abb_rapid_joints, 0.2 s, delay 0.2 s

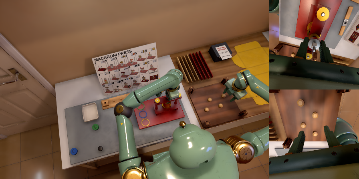R joints 131 86 -108 122 -124 121 -109, 385 -408 182, 0 0 -100, -97 -23 0, 50. L joints 105 0 -72 83 143 -138 -129, 462 -56 239, 0 0 -100, 100 8 0, 29. Torso joints 253. Base. Camera 75 193 1240, 43 -6 -90, -26 -96 -5
T_ROB_R: MoveAbsJ [130.6,86.3,-108.4,122.0,-124.3,121.2,-108.8], vmax, fine, tool0;
T_ROB_R: g_MoveTo 50.4;
T_ROB_L: MoveAbsJ [104.5,0.0,-72.1,83.1,143.5,-138.2,-129.3], vmax, fine, tool0;
T_ROB_L: g_MoveTo 28.8;
Set_torso [253.1];
Set_base [0.0,0.0,0.0];

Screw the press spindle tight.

T_ROB_L: MoveAbsJ [104.5,-0.1,-72.2,83.0,143.5,-138.2,-129.3], vmax, fine, tool0;
T_ROB_L: g_MoveTo 39.9;
Set_base [0.1,-0.1,0.0];
